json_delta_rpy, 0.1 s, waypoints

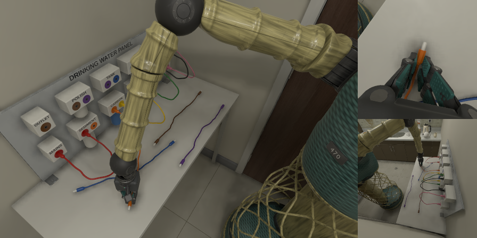R 762 -167 19, 1 5 -100, 96 -27 0, 13. Base. Camera 683 231 867, -17 -67 -72, -98 20 4

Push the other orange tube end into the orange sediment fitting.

{"arm": {"position": {"x": -0.7, "y": -1.4, "z": 5.2}, "rotation": {"roll": 0.0, "pitch": 0.2, "yaw": -0.1}, "grip": 0.00}}
